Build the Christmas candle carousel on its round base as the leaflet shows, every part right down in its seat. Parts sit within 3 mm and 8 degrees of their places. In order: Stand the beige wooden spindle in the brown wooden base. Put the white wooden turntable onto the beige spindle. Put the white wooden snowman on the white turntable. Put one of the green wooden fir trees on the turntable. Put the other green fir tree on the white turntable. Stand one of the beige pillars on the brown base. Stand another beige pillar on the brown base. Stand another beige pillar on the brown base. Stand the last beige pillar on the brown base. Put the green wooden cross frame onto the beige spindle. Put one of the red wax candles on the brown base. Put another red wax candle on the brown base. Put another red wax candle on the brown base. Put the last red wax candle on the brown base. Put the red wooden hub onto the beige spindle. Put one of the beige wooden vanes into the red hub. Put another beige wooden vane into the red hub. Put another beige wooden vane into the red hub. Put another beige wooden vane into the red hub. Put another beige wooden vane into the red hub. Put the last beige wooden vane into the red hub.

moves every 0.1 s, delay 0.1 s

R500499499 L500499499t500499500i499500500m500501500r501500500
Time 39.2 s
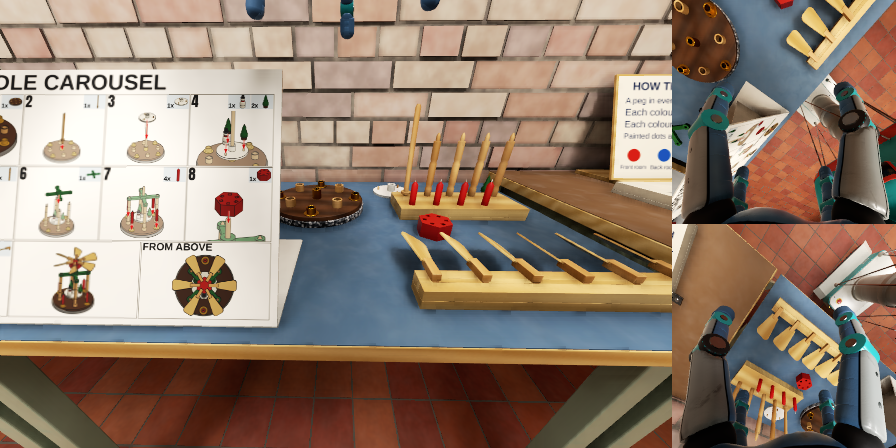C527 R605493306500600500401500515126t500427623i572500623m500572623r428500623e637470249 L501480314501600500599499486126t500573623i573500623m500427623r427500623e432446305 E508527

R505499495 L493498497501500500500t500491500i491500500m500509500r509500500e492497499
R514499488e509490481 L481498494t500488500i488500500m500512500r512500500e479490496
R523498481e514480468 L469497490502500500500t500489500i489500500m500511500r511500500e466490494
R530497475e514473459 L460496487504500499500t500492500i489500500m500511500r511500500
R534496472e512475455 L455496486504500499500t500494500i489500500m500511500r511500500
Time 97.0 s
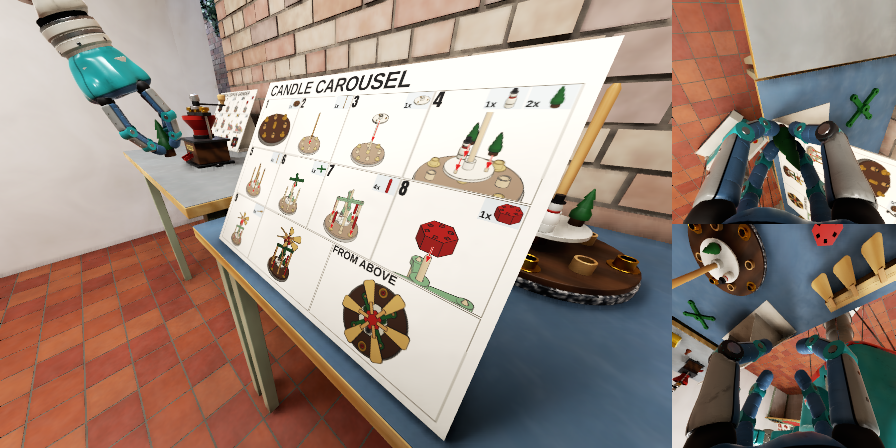C527 R582477271462591517439489421040t500474623i527500623m500527623r473500623e641444204 L427512349529593524506473596018t500516623i516500623m500484623r484500623e369464279 E508527

hold
hold
hold
R500497499 L500497500
R500492499e500494500 L500492500e500498500
R500486499e500486500 L500485499i483499491r516499492e499494500
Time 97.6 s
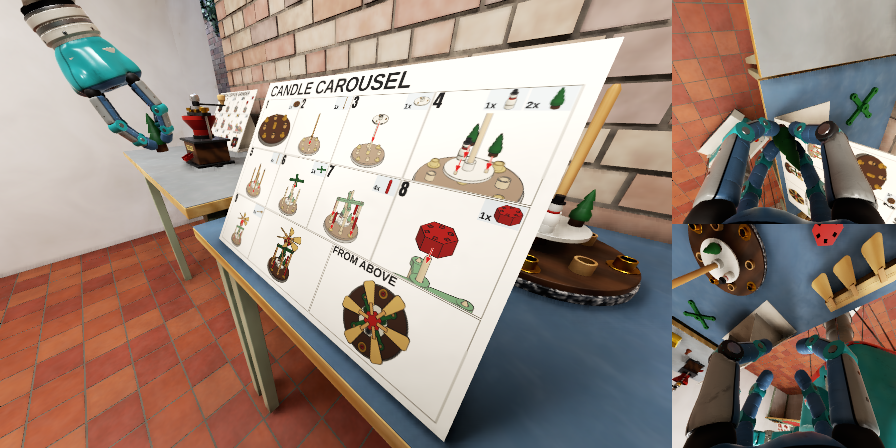C527 R582477271462591517439489421040t500474623i527500623m500527623r473500623e641444203 L426511349528593524507474596018t500516623i516500623m500484623r484500623e369463278 E508527

R499481499e500480500 L499480499e500488499
R499476499e500479501 L499476499e500485500
R500474499e500480501 L500475499e500485500
R500477499e500481501 L500477500e500485500
R500480499e500482501 L500479500e500485500
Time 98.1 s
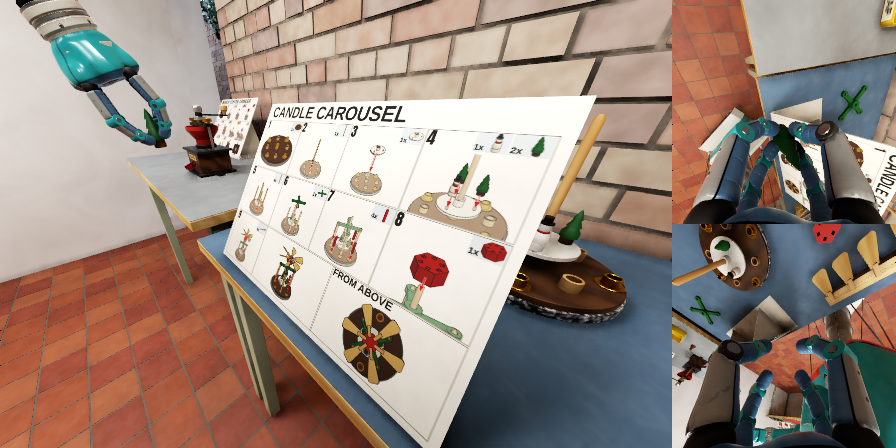C527 R582475271462591517439489422040t500474623i527500623m500527623r473500623e641444204 L426509349529593524507473596018t500516623i516500623m500484623r484500623e369466278 E508527

R500481500e500482500 L500481499e500485500
R500482500e500482500 L500482499e500485499
R500482499e500483500 L500481500i483499491r516499492e500485500
R500482499e501484500 L500482500i483499491r516499492e500486500
R500482499e501483500 L500482499i483499491r516499492e500486500
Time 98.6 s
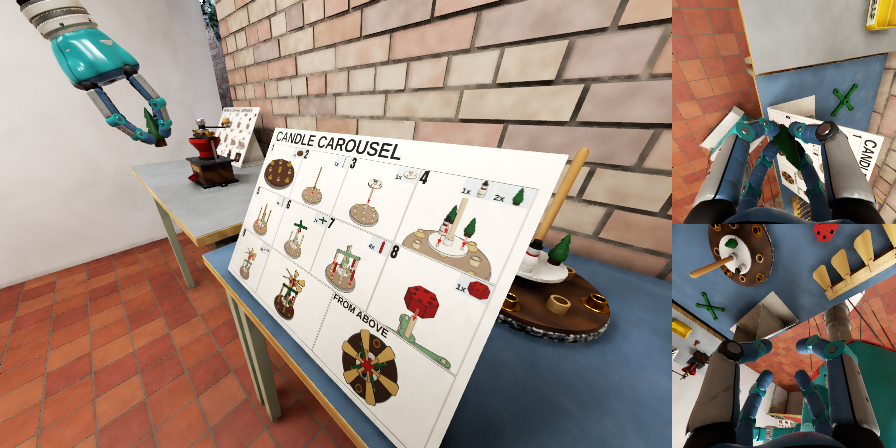C527 R582475272462591517439489422040t500474623i527500623m500527623r473500623e641444204 L426509349529593524507474596018t500516623i516500623m500484623r484500623e369467278 E508527

R500480499e500481501 L500480499i483499491r516499492e500484500
R500479499e500481501 L500479499i483499491r516499492e500483500
R500481500e500482501 L500481499i483498491r516498492e500484500
R500481500e500482501 L500481499i483498491r516498492e500484500
R500480499e501482501 L500480500i483498491r516498492e500484500
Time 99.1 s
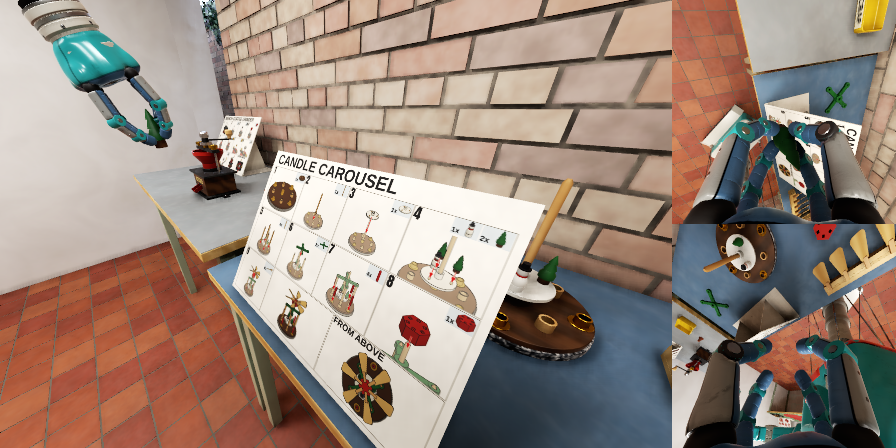C527 R582476272462591517439489422040t500474623i527500623m500527623r473500623e641445204 L426509349529593524507473596018t500516623i516500623m500484623r484500623e369469278 E508527

R500481499e501481500 L500480500i483498491r516498492e500484500
R500485499e501481499 L500484499i483498491r516498492e500485500
R500490499e500488500 L500491499i483498491r516498492
Li483498491r516498492
R500498500 Li483498491r516498492
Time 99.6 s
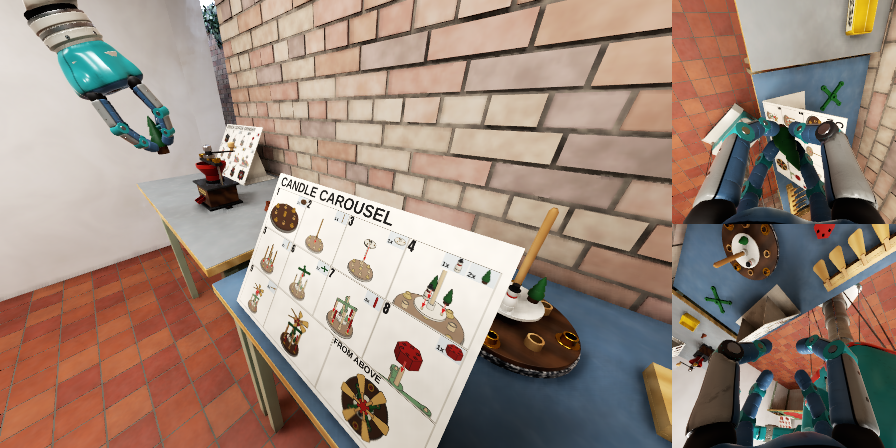C527 R582478272462591517439489422040t500474623i527500623m500527623r473500623e641446204 L426512349528593524507473596018t500516623i516500623m500484623r484500623e369472278 E508527

Li483498491r516498492
Li483498491r516498492
Li483498491r516498492
Li483498491r516498492 B497500500
Li483498491r516498492 B488500500
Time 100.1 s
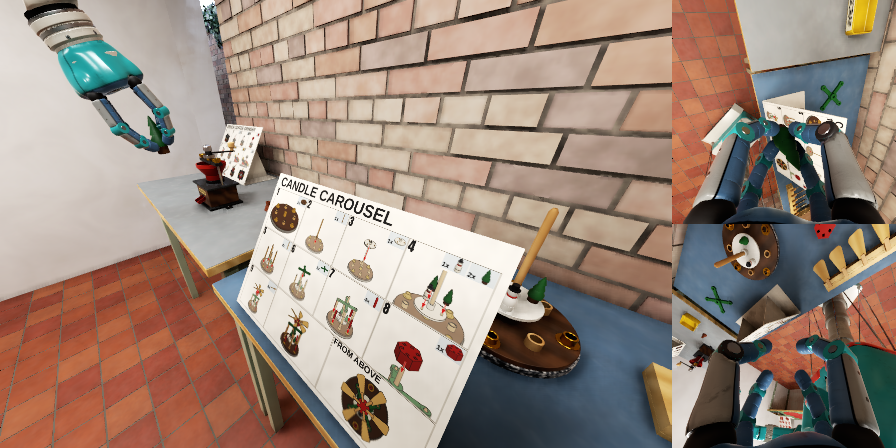C527 R582478272462591517439489422040t500474623i527500623m500527623r473500623e641446204 L426512349528593524507474596018t500516623i516500623m500484623r484500623e370472278 E508527

Li483498491r516498492 B474500500
R499497494 Li483498491r516498492 B460500500
Li483498491r516498492 B451500500
Li483498491r516498492 B448500500
Li483498491r516498492 B451500500
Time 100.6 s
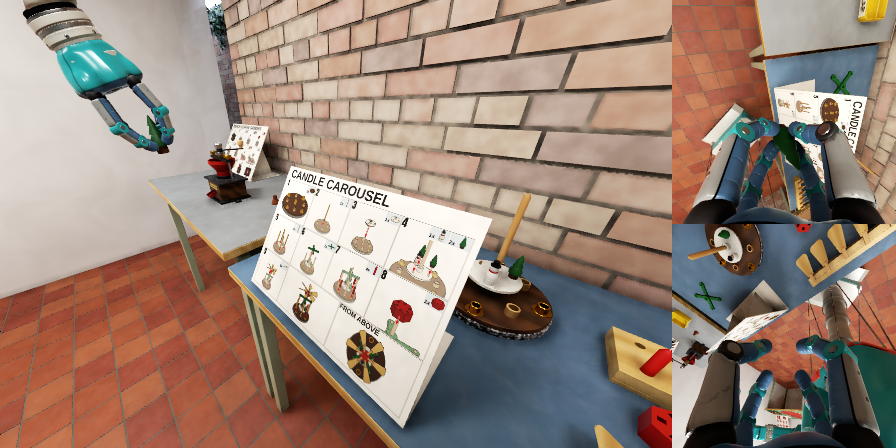C527 R582478272462591517439489422040t500474623i527500623m500527623r473500623e642446207 L426511349528593524507473596018t500516623i516500623m500484623r484500623e370472282 E508527

Li483498491r516498492 B458500500
Li483498491r516498492 B470500500
Li483498491r516498492 B486500499
Li483498491r516498492 B496500496
Li483498491r516498492 B499500488
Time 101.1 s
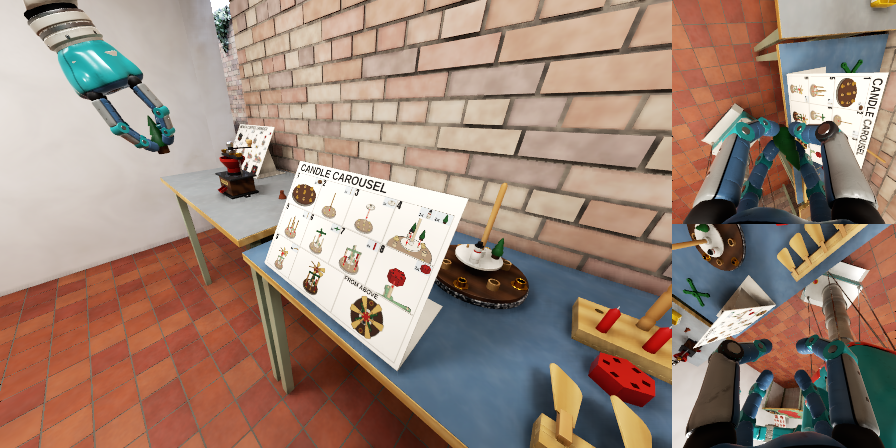C527 R582478272462591518439490422040t500474623i527500623m500527623r473500623e641446205 L426511349529593524507473596018t500516623i516500623m500484623r484500623e370472279 E508527

Li483498491r516498492 B500500478
L500496496i483498491r516498492 B500499470
R500498496 Li483498491r516498492 B501498462
L501499501i483498491r516497492 B501497453
R501500502 Li483497491r516497492 B500497445
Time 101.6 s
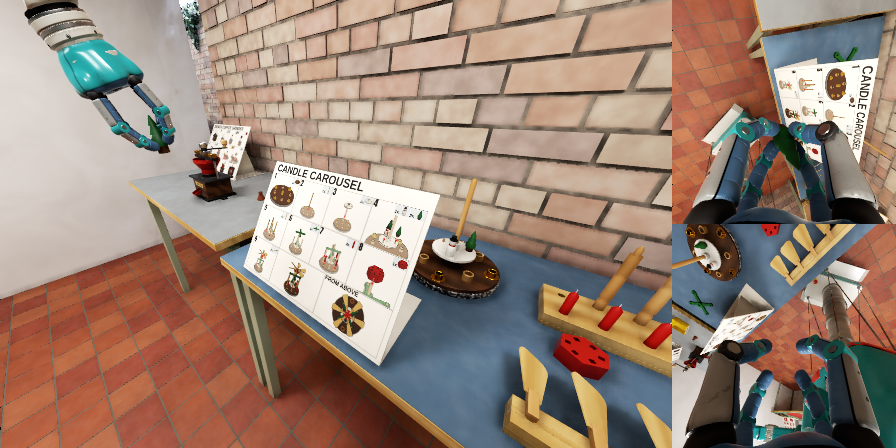C527 R582478272462591517439490422040t500474623i527500623m500527623r473500623e642446207 L426511349529593524507473596018t500516623i516500623m500484623r484500623e369472277 E508527

L501499500i483497491r516497492 B500496439
R500498497 Li483497491r516497492 B501494435
Li483497491r516497492 B501492431
Li483497491r516497492 B500491427
L501499500i483497491r516497492 B499489424
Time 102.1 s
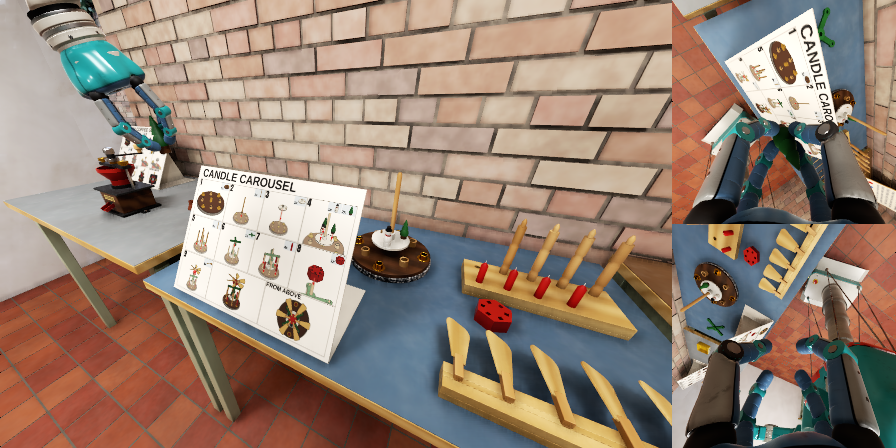C527 R582478272462591517439489422040t500474623i527500623m500527623r473500623e642446208 L426512349528593524507474596018t500516623i516500623m500484623r484500623e368472275 E508527

Li483497491r516497492 B498487425
Li483497491r516497492 B497484427
Li483497491r516497492 B497482424
Li483497491m500517491r516497492 B497480422
Li483497491r516497492 B497477427
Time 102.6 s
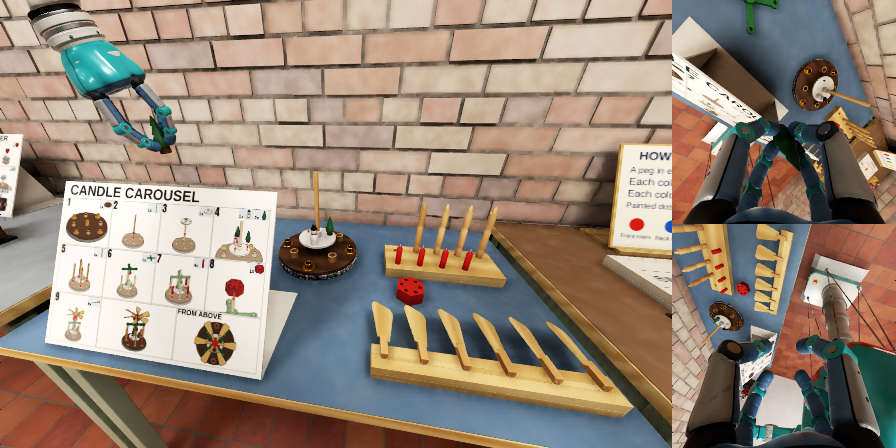C527 R582478272462591517439489422040t500474623i527500623m500527623r473500623e642446208 L427512349529593524507474596018t500516623i516500623m500484623r484500623e368472275 E508527

R500499499 Li483497491r516497492 B498474431
Li483497491r516497492 B498472434
Li483497491r516497492 B499470438
Li483497491r516497492 B500468438
Lt500490495i483497491r516497492 B502466445
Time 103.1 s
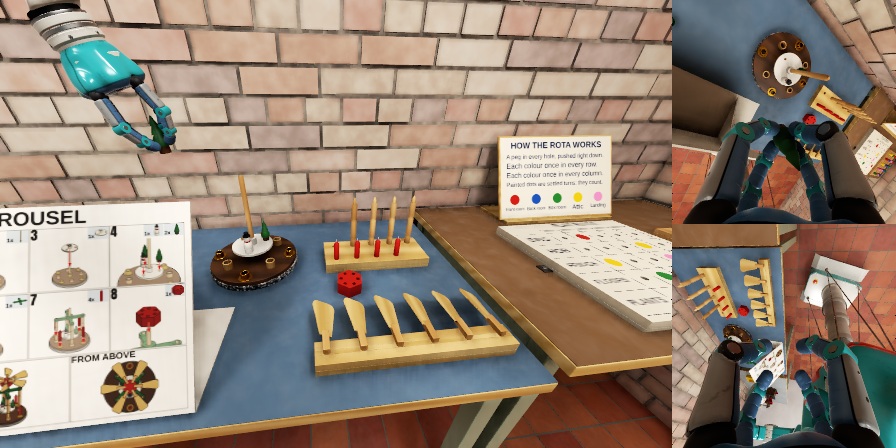C527 R582478271462591517439489422040t500474623i527500623m500527623r473500623e642446208 L427512349529593524507473596018t500516623i516500623m500484623r484500623e368472275 E508527

Li483497491r516497492 B503464454
Li483497491r516497492 B504463463
L499499499i483497491r516497492 B505462476
R499499500 Li483497491r516497492 B505461487
R499499501 Li483497491r516497492 B505460497
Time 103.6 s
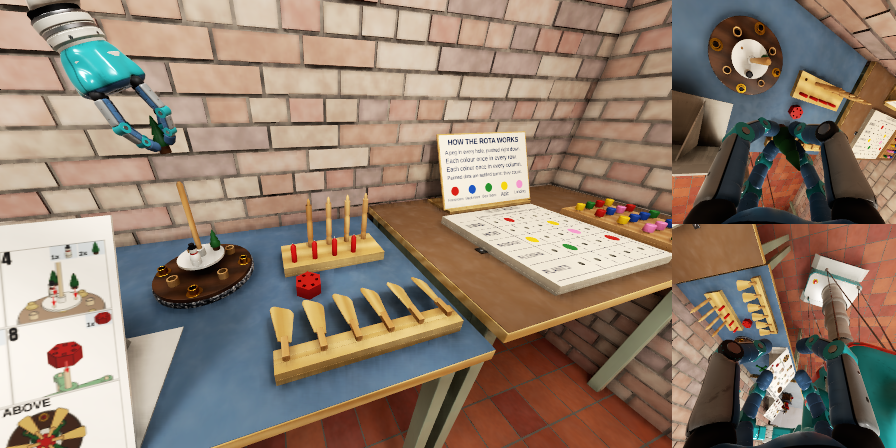C527 R582478272462591517439489422040t500474623i527500623m500527623r473500623e641446204 L427512349528593524507474596018t500516623i516500623m500484623r484500623e370472278 E508527

L499498498i483497491r516497492 B505460497
R500498498 Li483497491r516497492 B510460489
Li483497491r516497492 B517459474
Li483497491r516497492 B524459470
L502501504i483497490r516497492 B530460464
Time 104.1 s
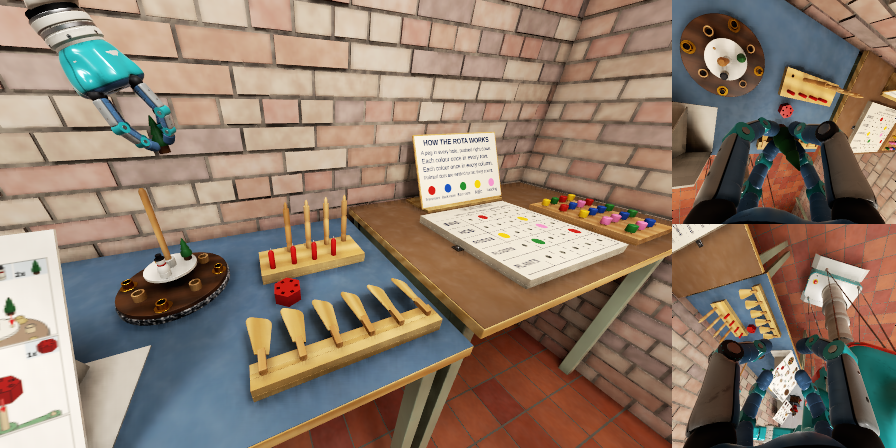C527 R582478272462591518439490422040t500474623i527500623m500527623r473500623e641446206 L427511349529593524507473596018t500516623i516500623m500484623r484500623e368472276 E508527

Li483497490r516497492 B535460457
Li483497490r516497492 B537459453
Li483497491r516497492 B536458453
Li483497491r516497492 B534457456
Li483497491r516497492 B531456467
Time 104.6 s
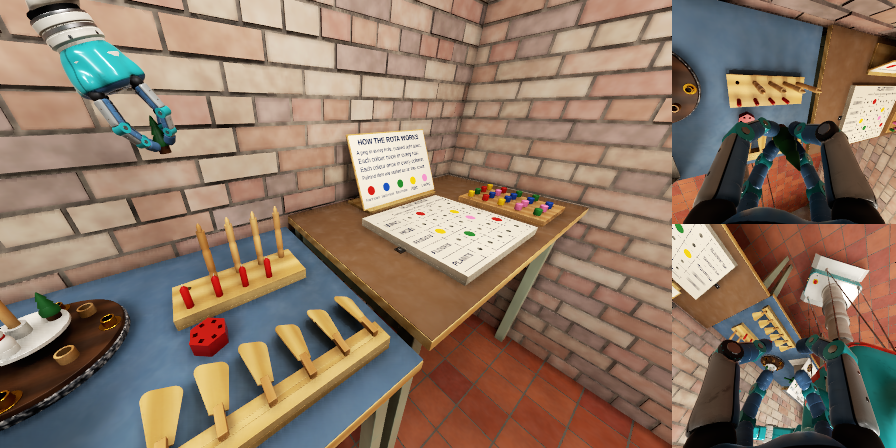C527 R582478272462591517439489422040t500474623i527500623m500527623r473500623e641446205 L427512349528593523507474596018t500516623i516500623m500484623r484500623e368472273 E508527

Li483497491r516497492 B525454481
Li483497491m501518490r516497492 B516453495
Li483497491r516497492
L498497495i483497491r516497492
R498498496500499500500 Li483497491r516497492
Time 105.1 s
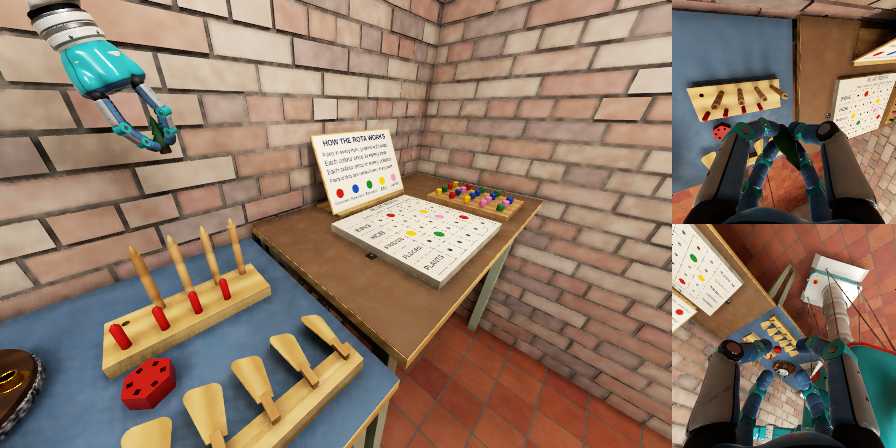C527 R582478272462591517439489422040t500474623i527500623m500527623r473500623e641446201 L426512349528593523507474596018t500516623i516500623m500484623r484500623e371472280 E508527

L500499499500500499500i483497491r516497492
L502499501i483497491r516497492
Li483497491r516497492
Li483497491r516497492
Li483497491r516497492
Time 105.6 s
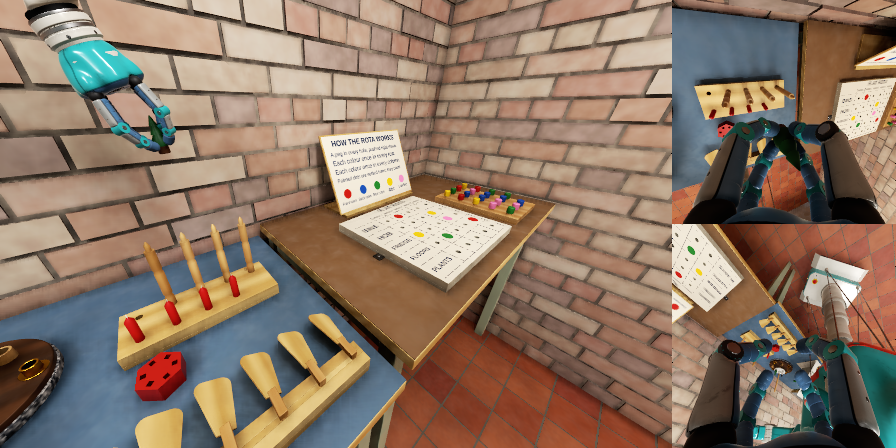C527 R582478272462591517440489421040t500474623i527500623m500527623r473500623e641446204 L426512349529593523506474596018t500516623i516500623m500484623r484500623e370472278 E508527

Li483497491r516497492
Li483497491r516497492
Li483497491r516497492 B500500501 E502500
Li483497491r516497492 E519500
Li483497491r516497492 E548501
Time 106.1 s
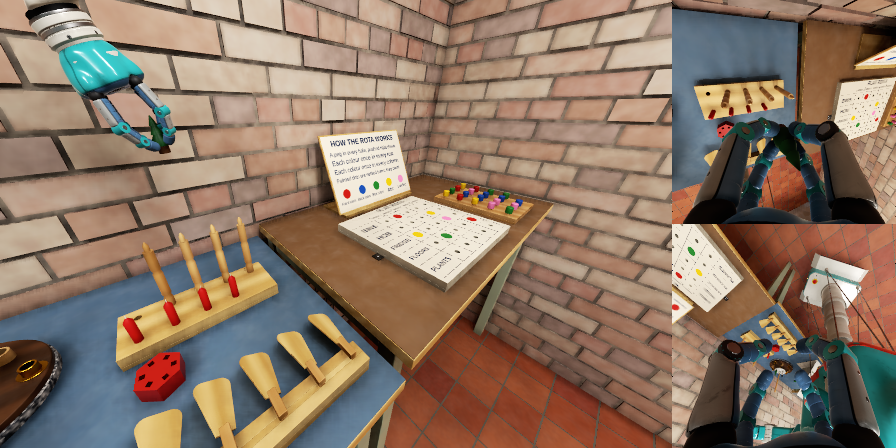C527 R582478271462591517439489422040t500474623i527500623m500527623r473500623e641446203 L427512349529593523507474596018t500516623i516500623m500484623r484500623e370472279 E509527

L499499500i483497491r516497492 E581502
Li483497491r516497492 E605503
Li483497491r516497492 E612503
Li483497491r516497492 E599502
R500499500 Li483497491r516497492 E569501
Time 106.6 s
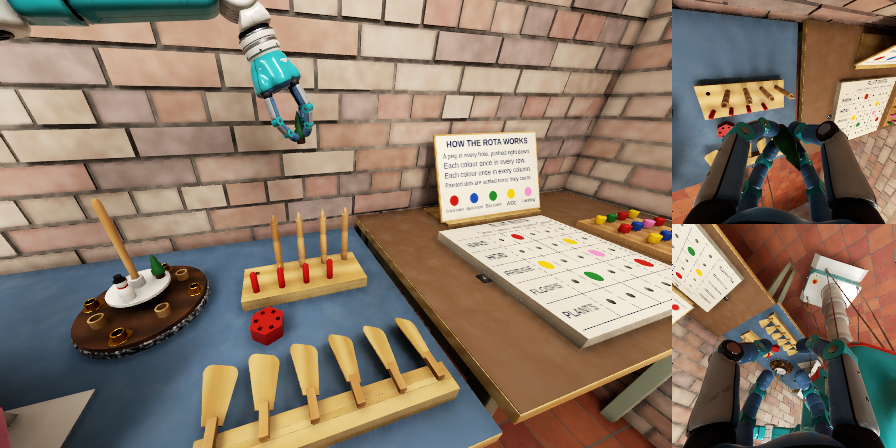C528 R593478229474591532410489458040t500474623i527500623m500527623r473500623e615446142 L490511370537593508550474583018t500516623i516500623m500484623r484500623e408472333 E536528

Li483497491r516497492
Li483497491r516497492
Li483497491r516496492
Li483497491r516496492
Li483497491r516496492
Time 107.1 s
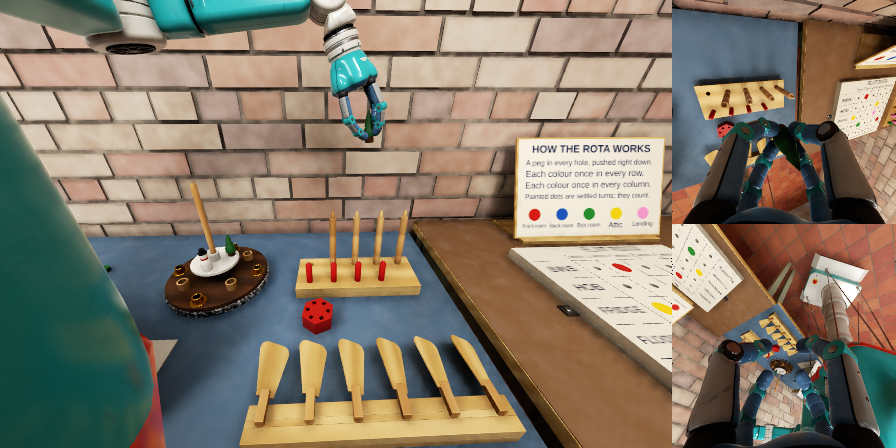C528 R592478213480591537404489475040t500474623i527500623m500527623r473500623e598446123 L516511369537593501564474572018t500516623i516500623m500484623r484500623e428472348 E546528

Li483497491r516496492
Li483496491r516496492
L492498501500501500500i483496491r516496492
L479498505500502500500i483496491r516496492
L464499508500504500500i483496491r516496492
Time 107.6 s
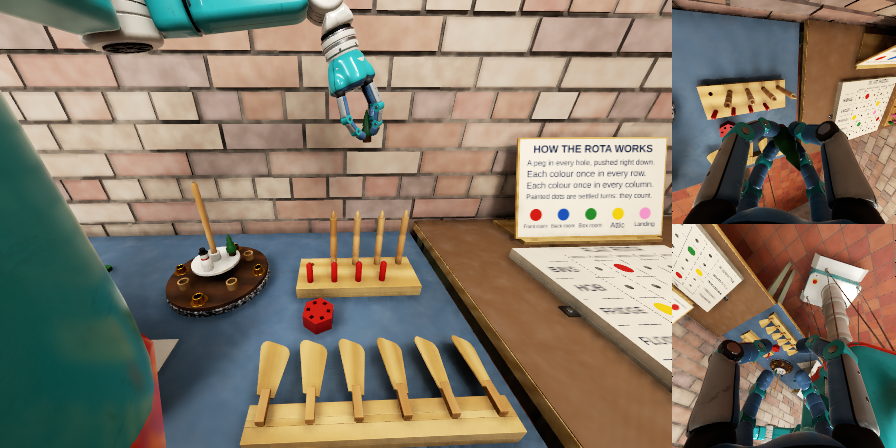C528 R592478213480591537404489475040t500474623i527500623m500527623r473500623e598446123 L514511370537593500565474572018t500516623i516500623m500484623r484500623e427471348 E546528

R498498499 L453500510500506500500i483496491r516496492
L448501510500507500500i483496491r516496492
L448504510500507500500i483496491r516496492
R500499499 L449507509500508500500i483496491r516496492
L449509508499509500500i483496491r516496492
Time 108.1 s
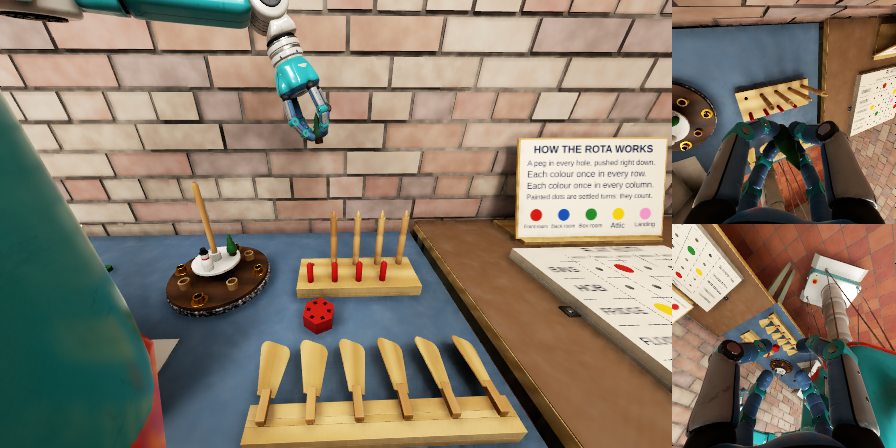C528 R592478213480591537404489475040t500474623i527500623m500527623r473500623e598446123 L488513375537593496573474563018t500516623i516500623m500484623r484500623e408465340 E546528

L449510507499509500500i483496491r516496492
L449512506500509500500i483496491r516496492
L450515505500509500500i483496491r516496492
L450516504500509500500i483496491r516496492
L450518503500509500500i483496491r516496492
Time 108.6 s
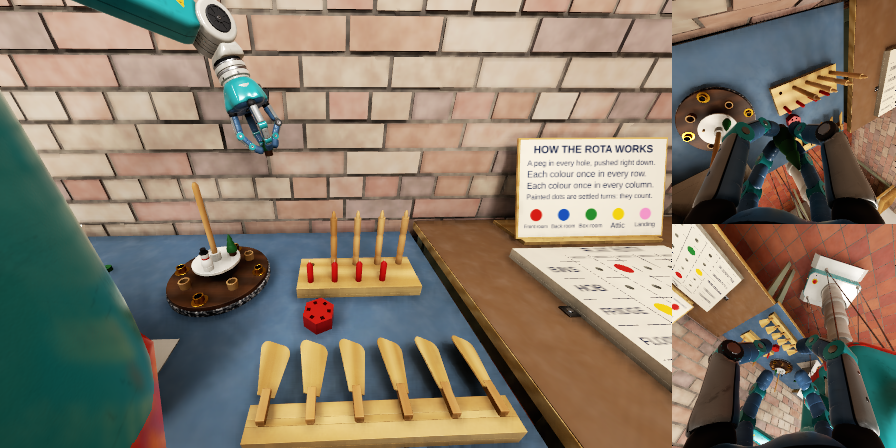C528 R592478212480591537404489475040t500474623i527500623m500527623r473500623e598446123 L460520378536593489582474550018t500516623i516500623m500484623r484500623e397455330 E546528

L451520501500509500500i483496491r516496492
L453523498500509500500i483496491r516496492
L455525496501509500500i483496491r516496492
L459529492500508500500i483496491r516496492
L463533488500507500500i483496491r516496492
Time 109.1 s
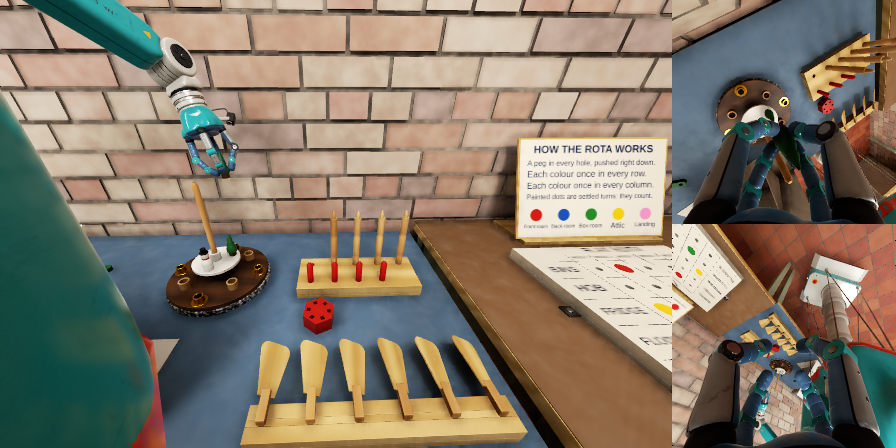C528 R592478212480591537404489475040t500474623i527500623m500527623r473500623e598446123 L434533378534593484590474536018t500516623i516500623m500484623r484500623e394450326 E546528

L470538483500506500500i483496491r516496492
L478541478500504500500i483496491r516496492
L487543476t500491495i483496491r516496492
L494545475i483496491r516496492
L498542480i483496491r516496492
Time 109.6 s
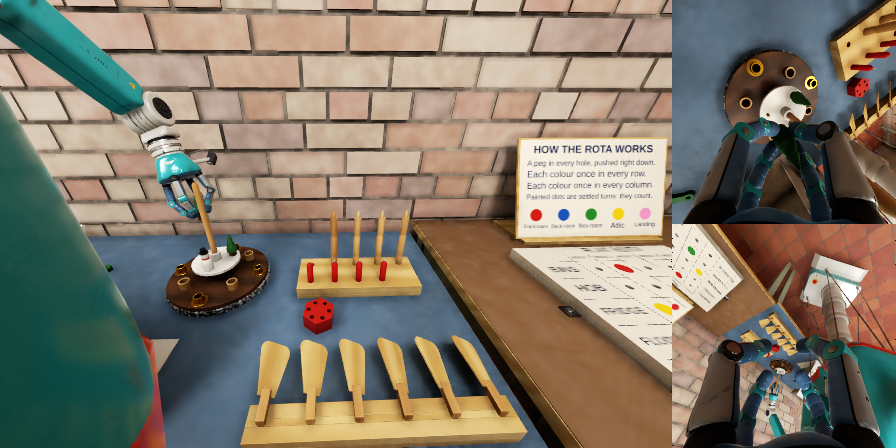C528 R592478212480591537404489475040t500474623i527500623m500527623r473500623e598446123 L422556367533593481592474529018t500516623i516500623m500485623r484500623e393455327 E546528

L500537487i483496491r516496492
L501525493i483496491r516496492
L501510497i483496491r516496492
L500501500i483496491r516496492
Li483496491r516496492
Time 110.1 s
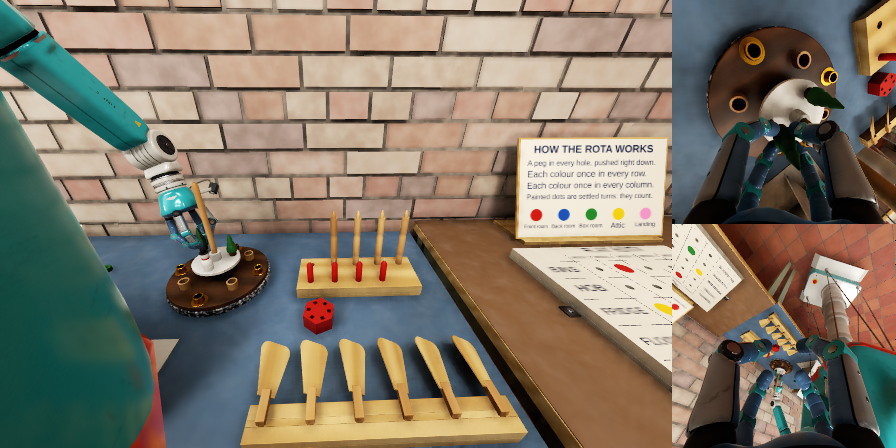C528 R592478212480591537404489475040t500474623i527500623m500527623r473500623e598446123 L421570362532593481592474529018t500516623i516500623m500485623r484500623e392464328 E546528

Li483496491r516496492
Li483496491r516496492
Li483496491r516496492
Li483496491r516496492
Li483496491r516496492
L499499500501500501500i483496491r516496492
L499499501503500503500i483496491r516496492
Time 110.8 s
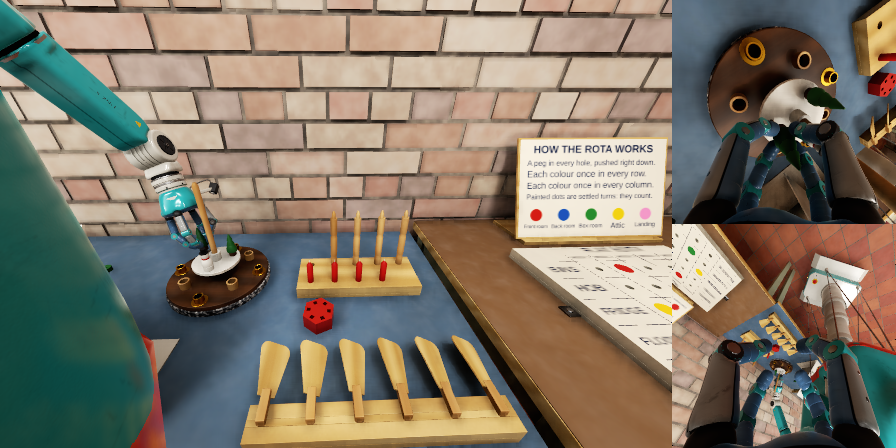C528 R592478212480591537404489475040t500474623i527500623m500527623r473500623e598446123 L422570362532593481592474529018t500516623i516500623m500485623r484500623e392465329 E546528

L499499501504500504500i483496491r516496492
L499498502504500504500i483496491r516496492
L500498502503500503500i483496491r516496492
Li483496491r516496492
Li483496491r516496492
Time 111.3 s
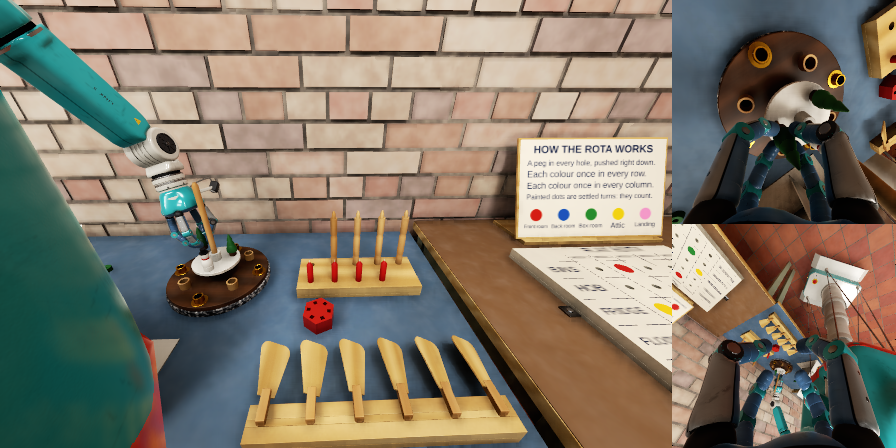C528 R592478212480591537404489475040t500474623i527500623m500527623r473500623e598446123 L421570363527596487594478528018t500516623i516500623m500485623r484500623e392462328 E546528

L500499500500501501500i483496491r516496492
Li483496491r516496492
L500499499500500500500i483496491r516496492
Li483496491r516496492
Li483496491r516496492
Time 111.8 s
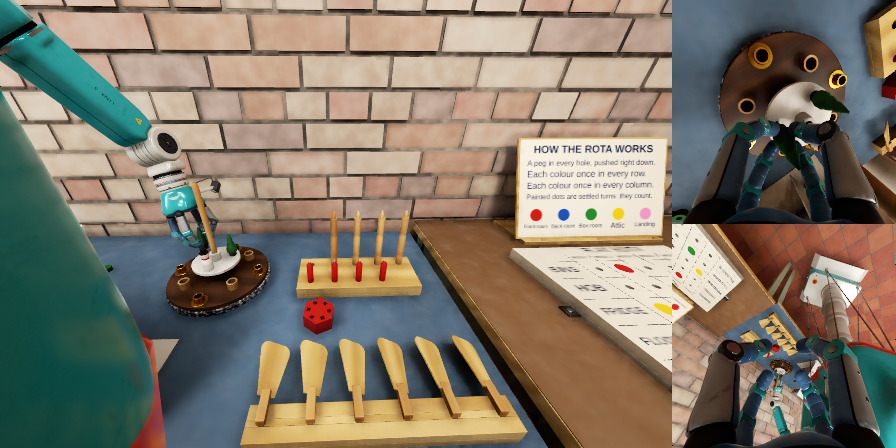C528 R592478212480591537404489475040t500474623i527500623m500527623r473500623e598446123 L421570363525596487594479527018t500516623i516500623m500485623r484500623e392462328 E546528

Li483496491r516496492
L500500500i483496491r516496492
L500502500501500501500i483496491r516496492
L500503500502500502500i483496491r516496492
L500504500i483496491r516496492
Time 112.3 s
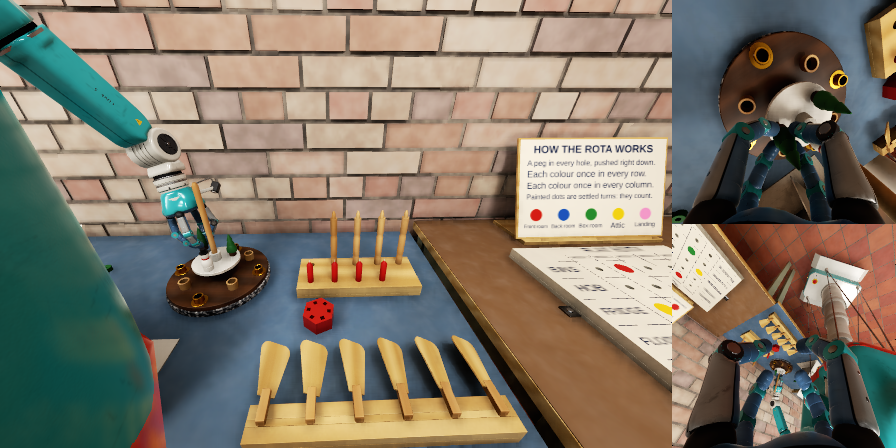C528 R592478212480591537404489475040t500474623i527500623m500527623r473500623e598446123 L421571363525596488594479527018t500516623i516500623m500485623r484500623e392463328 E546528

L500505500500501500500i483496491r516496492
L499505500i483496491r516496492
L500504500i483496491r516496492
L500504500i483496491r516496492
L500502500500501500500i483496491r516496492
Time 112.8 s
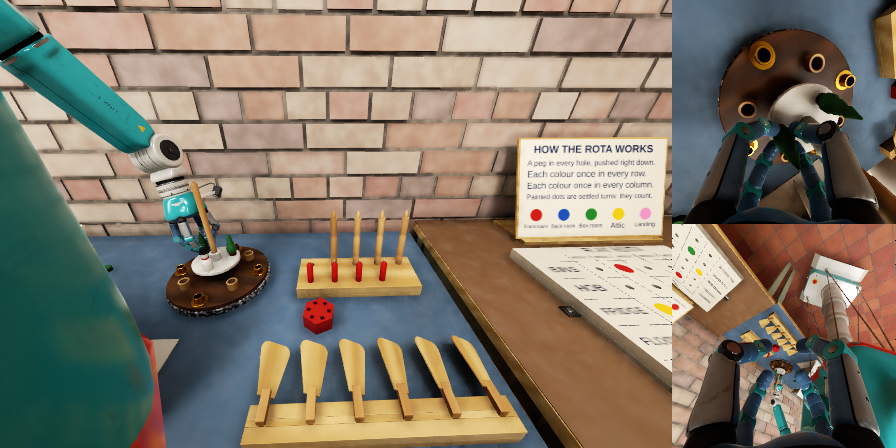C528 R592478212480591537404489475040t500474623i527500623m500527623r473500623e598446123 L421574363524596488594480526018t500516623i516500623m500485623r484500623e392465329 E546528

Li483496491r516496492
L500499500t500491496i483496491r516496492
Li483496491r516496492
Li483496491r516496492
Lt500494497i489497495m500512494r511497495
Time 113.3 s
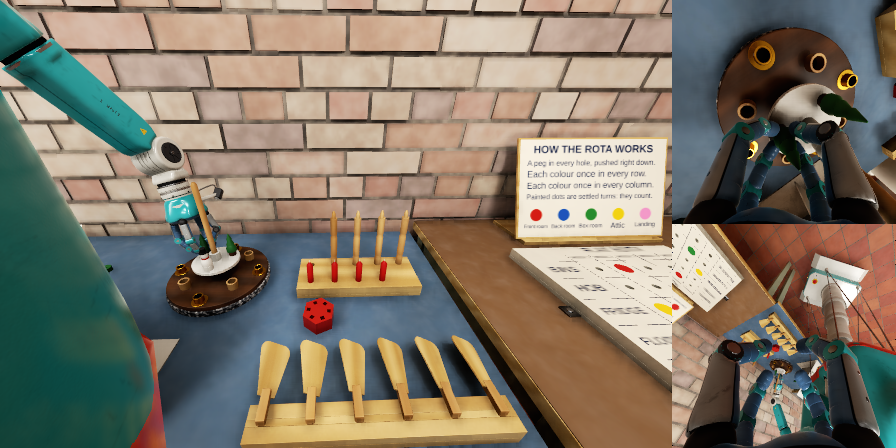C528 R592478212480591537404489475040t500474623i527500623m500527623r473500623e598446123 L421575363524596488595480525018t500516623i516500623m500485623r484500623e392466329 E546528

Lt500498499i497499499m500503499r503499499
Lt500501500i501500500m500499500r499500500
Lt500502500i502500500m500498500r498500500
Lt500503500i503500500m500497500r497500500
Lt500505500i505500500m500495500r495500500
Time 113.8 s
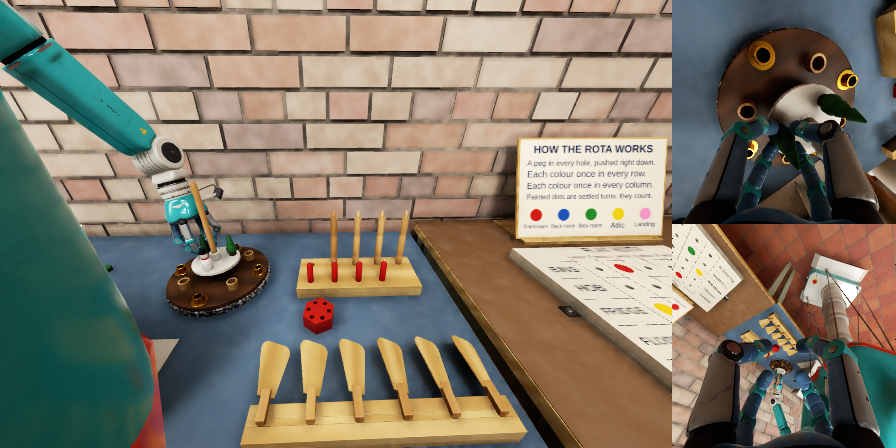C528 R592478212480591537404489475040t500474623i527500623m500527623r473500623e598446123 L421575364524596488595480525022t500518623i518500623m500483623r482500623e392466329 E546528

Lm500495500r495500500
hold
hold
Li501500500
hold
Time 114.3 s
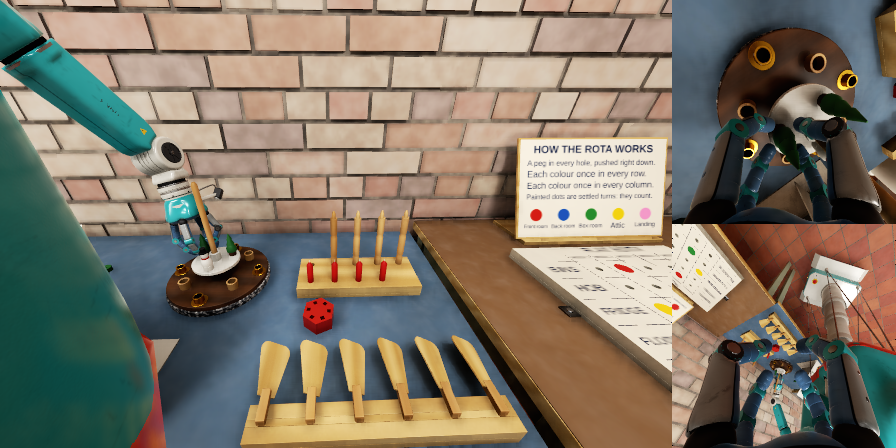C528 R592478212480591537404489475040t500474623i527500623m500527623r473500623e598446123 L421575363524596488595480525032t500523623i523500623m500478623r477500623e392466329 E546528

hold
L499487500
L499474501
L500466507
L501465514t500499500i498500500m500501500r502500500
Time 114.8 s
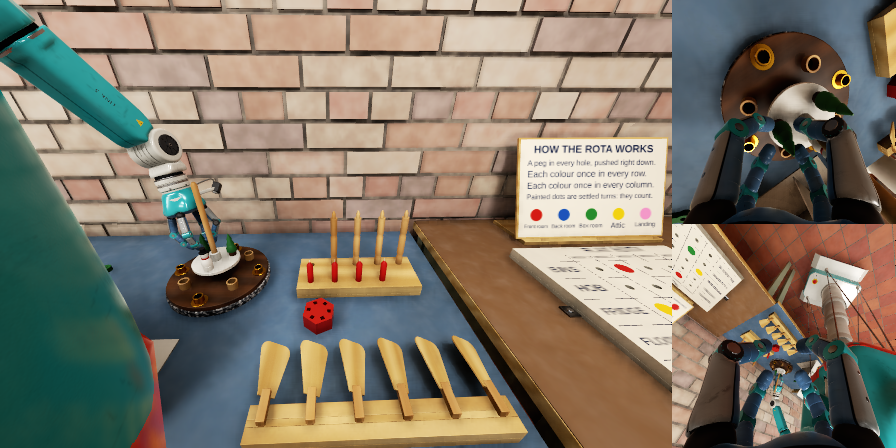C528 R592478212480591537404489475040t500474623i527500623m500527623r473500623e598446123 L421569364524596488595480525032t500523623i523500623m500477623r477500623e392461328 E546528

L508469525i499500500m500500501r501500500
L518473532500499500500m500500501
L532480528500498501500i501500500m500499500
L544487520501496503500m500500499
L551491512501493504500t500501500e512514513
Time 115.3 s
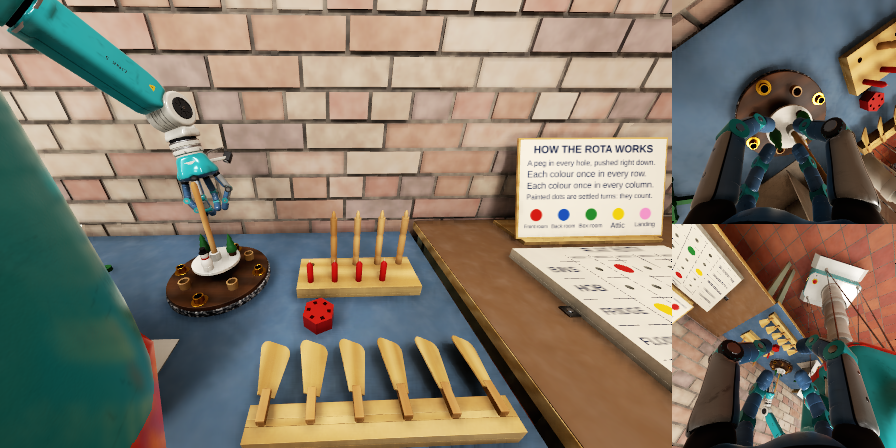C528 R592478212480591537404489475040t500474623i527500623m500527623r473500623e598446123 L429554376524596488594480526031t500522623i522500623m500477624r478500623e394460329 E546528

L554493505501491505500
L555494498502490506500
L554495493502489507500
L553493489502488507500
L553492486502488507500
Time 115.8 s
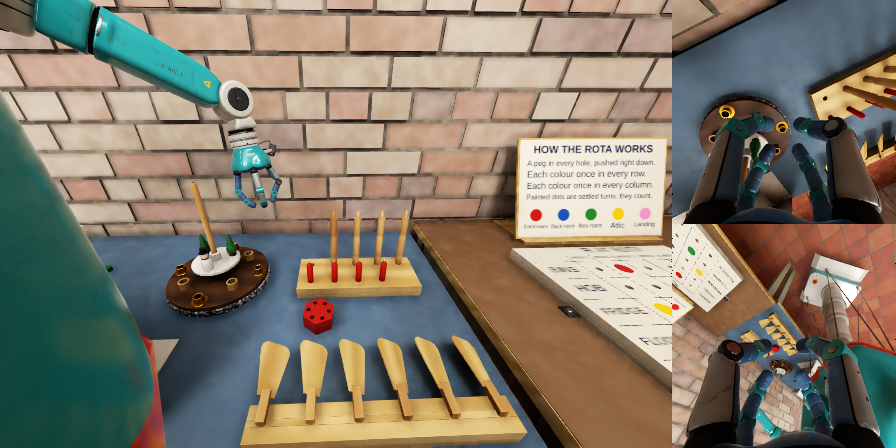C528 R592478212480591537404489475040t500474623i527500623m500527623r473500623e598446123 L458551378515599494590489542032t500523623i523500623m500477623r478500623e403468337 E546528

L553492484502489506500
L551491482502489506500
L550491479502490506500
L547492479501491505500
L536496483501494503500
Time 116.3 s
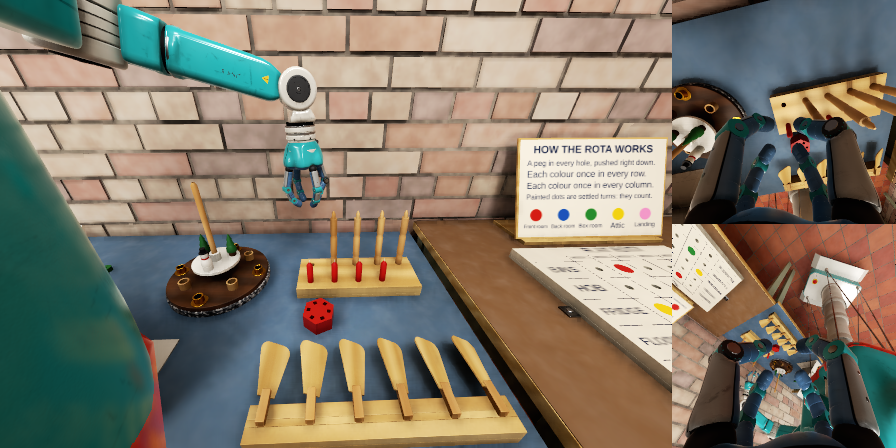C528 R592478212480591537404489475040t500474623i527500623m500527623r473500623e598446123 L487547370504600500580497559032t500523623i523500623m500477623r478500623e419477345 E546528

L523500488501496502500
L511501493
L503501498
hold
hold
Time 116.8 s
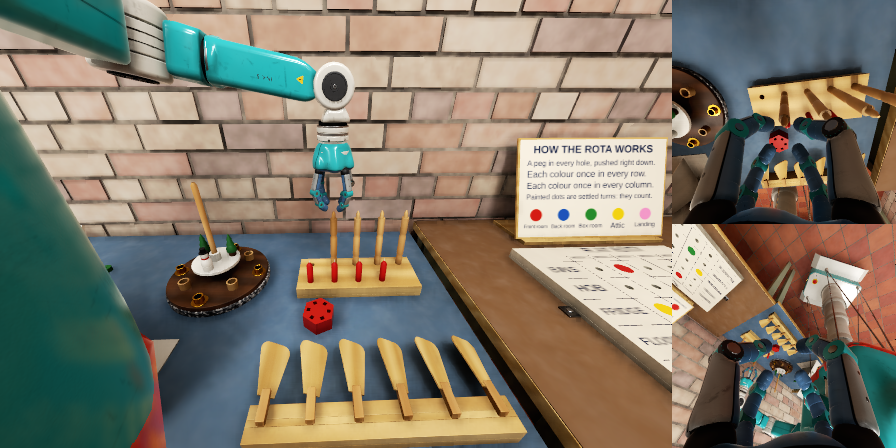C528 R592478212480591537404489475040t500474623i527500623m500527623r473500623e598446123 L499547364500600501576500565032t500523623i523500623m500477623r478500623e430481348 E546528

L499499499
hold
hold
hold
L500505502
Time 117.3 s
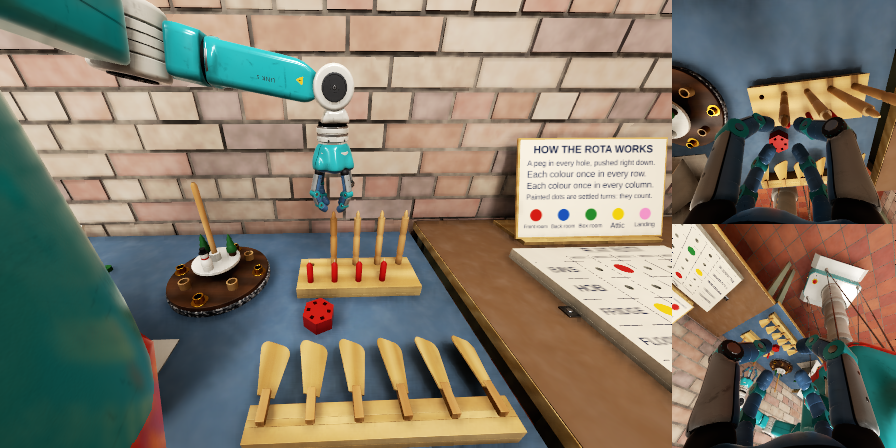C528 R592478212480591537404489475040t500474623i527500623m500527623r473500623e598446123 L499547364500600501576500565032t500523623i523500623m500477623r478500623e430481348 E546528

L500511504499500500500
L500519502
L500525500i499500500
L500525499t500496499i493500498m500506499r506500498
L499521499t500499500i499500500m500501500r501500500
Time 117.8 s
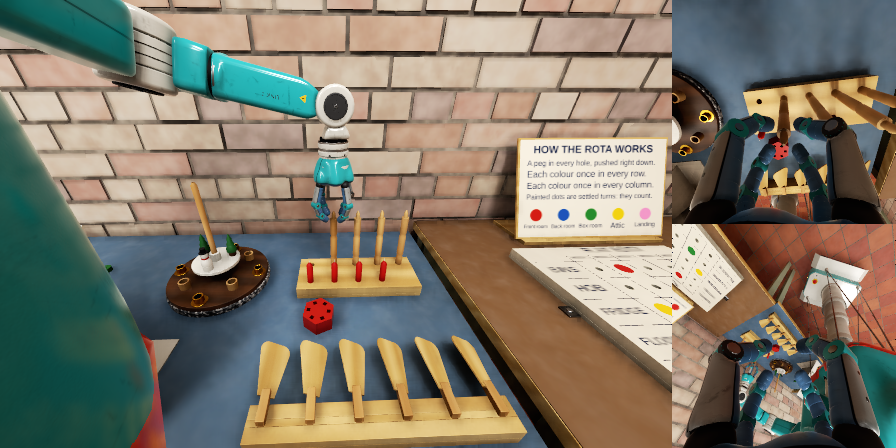C528 R592478212480591537404489475040t500474623i527500623m500527623r473500623e598446123 L499556365500600500576500565032t500523623i523500623m500477623r478500623e431485348 E546528

L499512500t500495498i492500497m500507497r508500497
Lt500501501i502500501m500498501r498500501
hold
Lt500499501i499500501m500500501r501500501
Lt500496500i496500500m500504500
